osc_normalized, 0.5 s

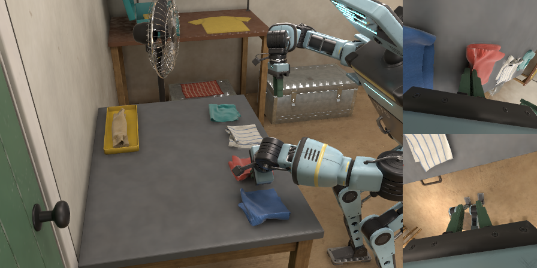R 443 -253 874, -1 26 -97, 0 -97 -26, 27. L 644 114 782, 0 -61 -79, -1 -79 61, 3. Base. Camera 964 1066 1554, -13 -84 -53, -99 17 -2

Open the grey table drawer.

[0.000, 0.000, 0.000, 0.000, 0.000, 0.000, 0.51, 0.088, -0.002, 0.001, 0.000, 0.000, 0.000, 0.93, -0.094, 0.000, 0.000]
